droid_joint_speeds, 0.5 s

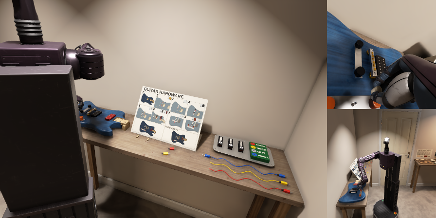R joints 91 0 -133 85 79 -81 160, 483 -44 119, 0 0 -100, 34 -94 0, 6, tips 13 28 105, 20 47 106, 6 47 106, -9 35 48, -18 35 44. Torso joints 840. Base. Camera -651 -192 657, 84 -31 -44, -32 -95 7

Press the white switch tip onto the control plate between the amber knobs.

[-0.02, -0.01, -0.01, -0.02, -0.01, 0.01, -0.01, 1.00, 0.000, 0.000, 0.000, 0.000, 0.000, 0.000, 0.000, 0.000, 0.000, 0.000, 0.000, 0.000, 0.000, 0.000, 0.000, 0.000, 0.009, 0.006, 0.070]
